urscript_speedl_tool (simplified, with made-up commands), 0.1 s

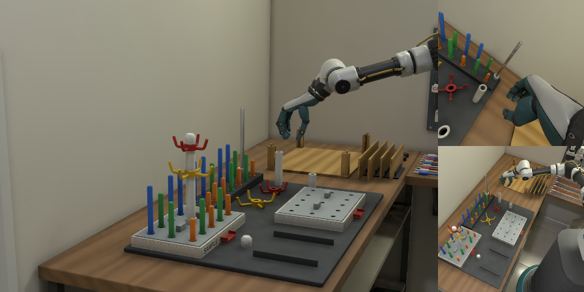R 220 393 1894, -8 100 -5, -93 -6 36, 24, tips 15 27 124, 21 67 126, 4 67 125, -13 66 121, -27 69 109. Base. Camera 541, 0 22 98, 100 0 0

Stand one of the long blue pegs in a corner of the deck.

speedl(in_tool([-0.005, 0.001, 0.002, 0.00, 0.00, 0.00]), a=5)
rq_move(164)
set_thumb([0.000, -0.079, 0.021])
set_index([0.000, 0.090, 0.020])
set_middle([0.000, 0.051, 0.010])
set_ring([0.000, -0.031, -0.010])
set_little([-0.001, -0.011, 0.000])
set_base([0.000, 0.000, 0.00])
